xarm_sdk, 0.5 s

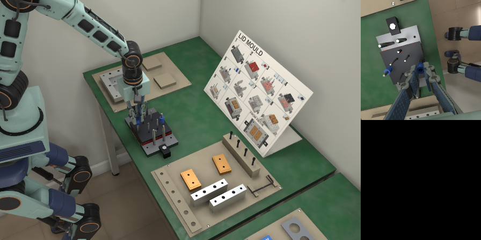R 418 -64 106, 0 0 -100, -98 -19 0, 15. Base. Camera 267 -964 1059, 23 64 -73, 95 -32 1
arm.set_servo_cartesian([418.0, -64.4, 106.4, 179.8, 0.1, -79.2])
arm.set_gripper_position(95)
base.move(0.0, 0.0, 0.0)

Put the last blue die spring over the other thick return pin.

arm.set_servo_cartesian([418.1, -64.4, 94.6, 179.8, 0.1, -79.2])
arm.set_gripper_position(41)
